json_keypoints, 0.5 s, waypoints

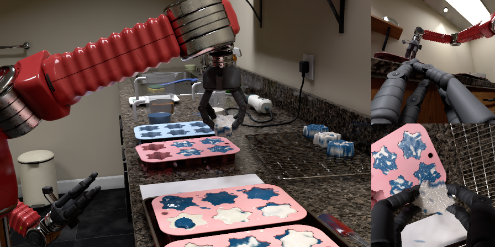R 566 -354 1026, 16 7 -98, 42 -91 0, 36, tips 18 -25 146, 18 27 147, -18 29 146, -18 -27 146. L 352 -64 861, 14 -72 68, -98 -19 0, 0, tips 18 -26 137, 18 -33 156, -18 -9 156, -18 9 156. Camera -421 -968 1293, 78 58 -23, 59 -81 -4
{"right": {"points": [547.0, -362.9, 1144.1, 554.3, -328.5, 1025.9, 577.7, -379.7, 1025.9], "thumb": [18.0, -25.1, 146.3], "index": [18.4, 27.1, 146.6], "middle": [-18.4, 28.7, 146.0], "ring": [-18.4, -27.1, 146.0]}, "left": {"points": [335.6, 22.6, 779.4, 342.6, -65.8, 860.9, 362.3, -62.0, 860.8], "thumb": [18.2, -26.0, 136.7], "index": [18.4, -32.6, 156.3], "middle": [-18.4, -9.3, 155.6], "ring": [-18.4, 9.3, 155.6]}}

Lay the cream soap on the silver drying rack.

{"right": {"points": [588.1, -472.7, 1131.1, 578.8, -454.8, 1011.0, 598.6, -491.2, 1011.2], "thumb": [18.1, -13.7, 142.6], "index": [18.4, 9.1, 141.6], "middle": [-18.4, 19.0, 143.8], "ring": [-18.4, -14.6, 142.9]}, "left": {"points": [335.5, 22.3, 779.3, 342.6, -66.1, 860.8, 362.2, -62.3, 860.7], "thumb": [18.2, -32.9, 130.9], "index": [18.4, -18.7, 154.3], "middle": [-18.4, -8.6, 155.5], "ring": [-18.4, 8.7, 155.4]}}
